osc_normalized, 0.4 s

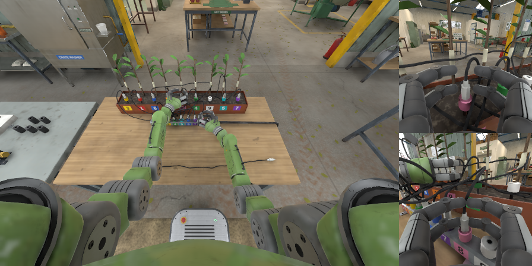R 693 -12 891, 81 58 2, 58 -81 -2, 0, tips 20 -7 130, 18 9 132, -18 11 129, -18 -15 131. L 825 116 955, 92 -39 0, -39 -92 1, 24, tips 18 20 130, 18 -20 131, -18 -20 131, -18 21 131. Base. Head 0 55. Camera 105 1 1518, 57 0 -82, 0 -100 0

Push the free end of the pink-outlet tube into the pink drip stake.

[0.000, 0.000, 0.000, 0.000, 0.000, 0.000, 0.50, -0.006, -0.042, 0.004, 0.000, 0.034, 0.004, 0.000, 0.034, 0.013, 0.000, -0.036, 0.006, 0.000, 0.000, 0.000, 0.000, 0.000, 0.000, 0.62, 0.000, 0.000, 0.000, 0.000, 0.000, 0.000, 0.000, 0.000, 0.000, 0.000, -0.006, -0.001, 0.000, 0.000, 0.000, 0.000, 0.000]
